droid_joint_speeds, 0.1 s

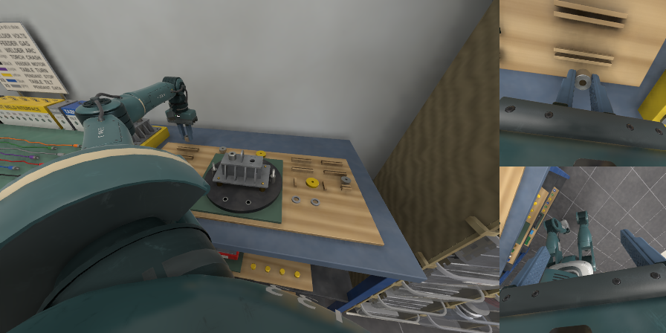R joints 124 46 -74 112 -49 115 -101, 303 -179 344, 0 0 -100, 0 -100 0, 110. L joints 81 89 -82 52 -90 90 -2, 301 736 67, -1 0 -100, -58 82 1, 22. Torso joints 353. Base. Head 49 40. Camera 85 65 440, 50 58 -64, 76 -65 0

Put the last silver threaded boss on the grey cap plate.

[0.00, 0.00, 0.00, 0.00, 0.00, 0.00, 0.00, 0.00, 0.02, 0.29, 0.17, 1.11, 0.07, 0.22, -0.11, 0.88, 0.000, 0.000, 0.000, 0.00, 0.00, 0.00]
